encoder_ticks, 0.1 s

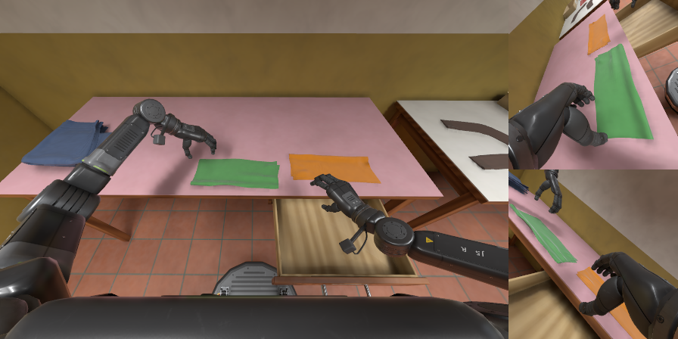R joints 13 81 -59 134 -45 -32 104, 358 -224 898, 50 22 -84, 74 38 55, 73, tips 15 3 124, 21 90 125, 4 90 125, -13 91 122, -27 91 108. L joints 55 39 -45 78 86 -77 -48, 531 208 919, -1 0 -100, -30 95 1, 73, tips 15 -3 124, 21 -90 125, 4 -91 125, -13 -91 122, -27 -89 109. Torso joints 328. Base. Head 0 52. Camera 75 -1 1412, 61 0 -80, 0 -100 0
2192,2970,1372,3571,1533,1687,3229,73,15,3,124,21,90,125,4,90,125,-13,91,122,-27,91,108,2672,2496,1531,2935,3026,1177,1499,73,15,-3,124,21,-90,125,4,-91,125,-13,-91,122,-27,-89,109,328,0,0,2048,2048,2635

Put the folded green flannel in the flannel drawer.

2355,2923,1315,3549,1860,1768,2939,72,15,3,124,21,90,125,4,90,125,-13,91,122,-28,93,108,2686,2465,1521,2902,3027,1166,1465,73,15,-3,124,21,-90,125,4,-90,125,-13,-91,122,-28,-92,109,328,0,0,2048,2049,2635
